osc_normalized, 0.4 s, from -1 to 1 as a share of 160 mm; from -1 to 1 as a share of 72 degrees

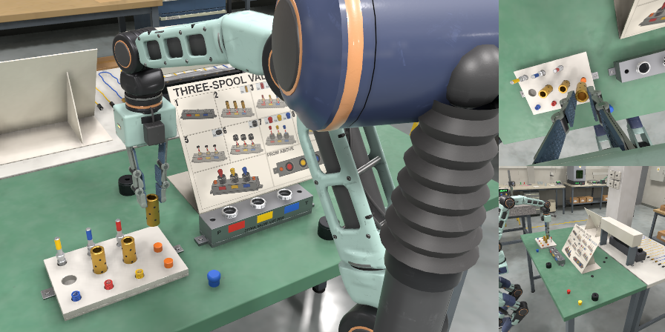R 524 139 158, 0 1 -100, 0 -100 -1, 25. Base. Camera -265 410 695, 73 -46 -50, -52 -85 2

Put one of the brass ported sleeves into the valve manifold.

[0.001, -0.612, 0.002, 0.000, 0.000, 0.000, 0.97, 0.000, 0.000, 0.000]
